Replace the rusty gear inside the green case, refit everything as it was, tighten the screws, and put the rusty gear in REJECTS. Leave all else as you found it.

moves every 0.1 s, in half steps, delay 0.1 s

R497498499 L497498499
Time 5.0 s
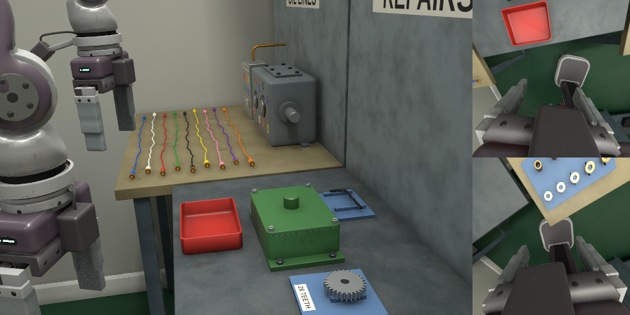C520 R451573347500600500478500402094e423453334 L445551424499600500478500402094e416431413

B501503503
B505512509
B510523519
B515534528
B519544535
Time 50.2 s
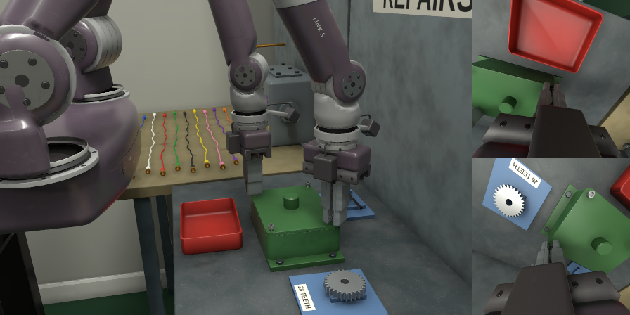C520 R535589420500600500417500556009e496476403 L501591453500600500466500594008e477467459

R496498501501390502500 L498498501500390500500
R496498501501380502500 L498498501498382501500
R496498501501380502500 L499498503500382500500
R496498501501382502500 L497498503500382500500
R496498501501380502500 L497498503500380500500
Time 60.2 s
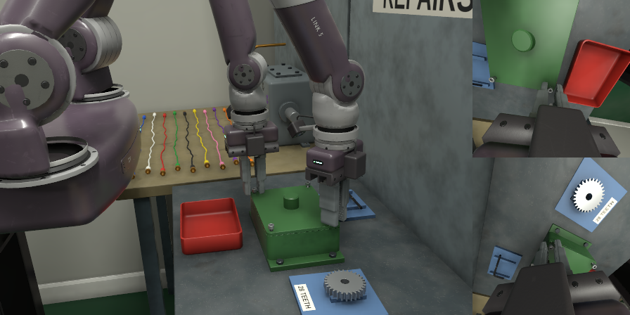C520 R534589420500600500417500445016e496476403 L501590454500600500400500505016e478466459

R497498499499618498500 L497500499500620500500
R497498499499620498500 L497498499499620498500
R498498501500618500500 L498498501499616498500
R498498501500614500500 L498498501500614500500
R500500500499600498500 L500498500500600500500
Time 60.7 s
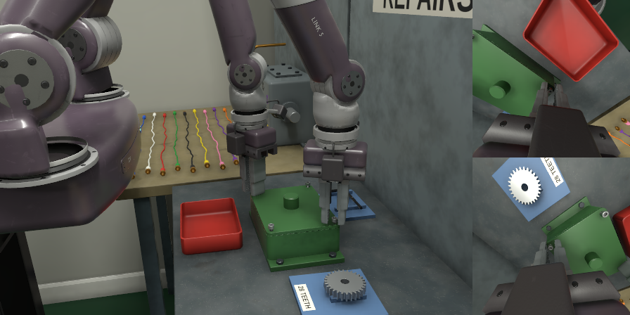C520 R534589420500600500413499549016e496476403 L501591454499600499459500591016e478467459

R499500498499560498500 L499498498499560498500
R497498499500522500500 L497498499499522498500
hold
hold
R498498501500472500484 L498500501500472500484
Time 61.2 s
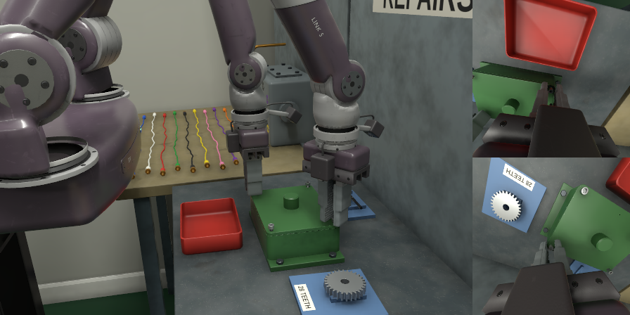C520 R534589420500600500430500571016e496476403 L501590454500600499485501599016e478467459

R498498501500442500500 L498500501500442500500
R498498501500414500500 L498500501500414500500
R498498501500392500500 L498500501501392502500
R498498501500384500500 L498500501501384502500
R498500501501380502500 L499500503500380500500
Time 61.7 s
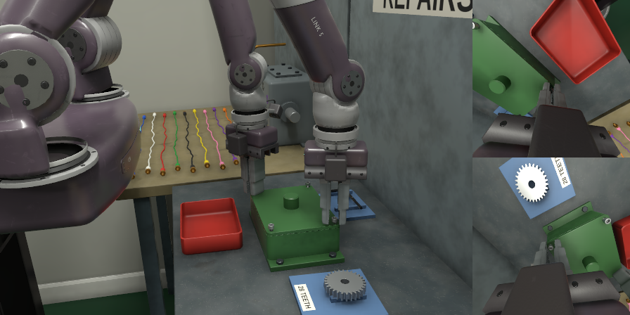C520 R535589420500600500400500496009e496476403 L501590453500600499417500556008e478467459

R496500499501380502500 L497500503500380500500
R496500499501380502500 L497500503500380500500
R496500499501382502500 L497500503500382500500
R496500499501382502500 L495500504501382502500
R496500499500380500500 L495500504501380502500
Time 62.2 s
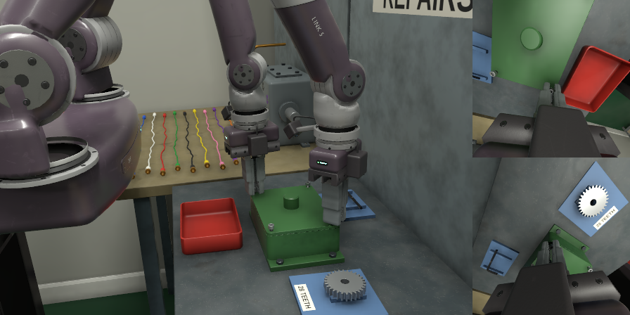C520 R535589420500600500460500409009e496476403 L501590453501600500413501451008e478466458

R496500499500380500500 L495500504501380502500
R496500501498382501500 L494500502500382500500
R496500501498382501500 L492500503500380500500
R496500501501380502500 L492500503498380501500
R496500501501380502500 L492500501499380503500
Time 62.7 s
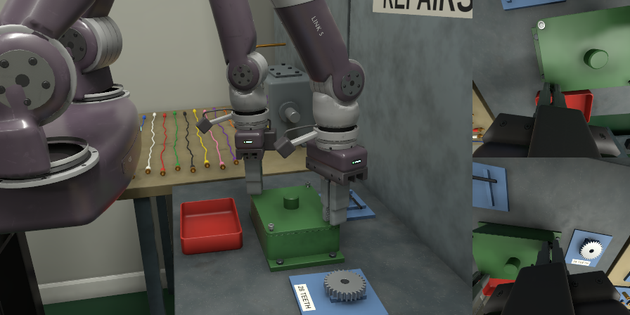C520 R535589420500600500565500424009e496476403 L502590454501600501507500400008e478466458

R496500501500382500500 L492500501499382503500
R496500501500382500500 L494498500498382501500
R496500501501380502500 L494498500498380501500
R496500501501382502500 L494498500499382503500
R496500501501382502500 L493498498499382503500
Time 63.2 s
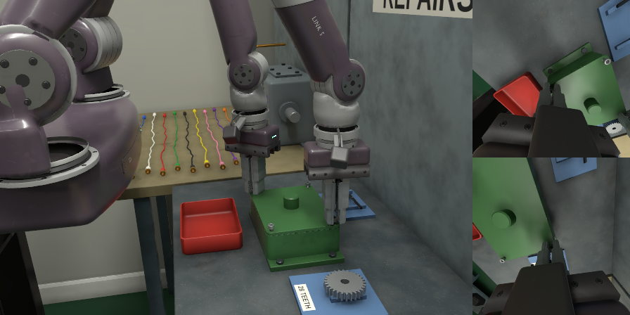C520 R535589420500600500597500524009e496476403 L501590454500600500593500462008e478466459

R496500501503380501500 L493498498500382500500
R496500501503380501500 L495498498500380500500
R496500501500382500500 L495498498498382501500
R496500501500388500500 L495498498498388501500
R494500502503406501510 L496498499500406500510
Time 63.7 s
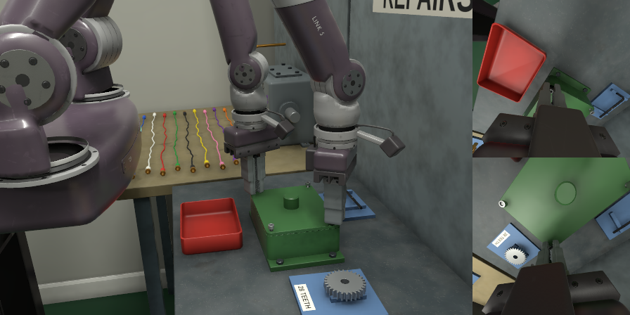C520 R535589420500600500523500597009e496476403 L501590454500600500576500565008e478466459

R494500502503464501507 L497500499500464500508
R498498501500532500500 L497500499500532500500
R500498500500582500500 L498498501500582500500
R500498500500608500500 L498498501500608500500
R497498499499618498500 L497498499500618500500
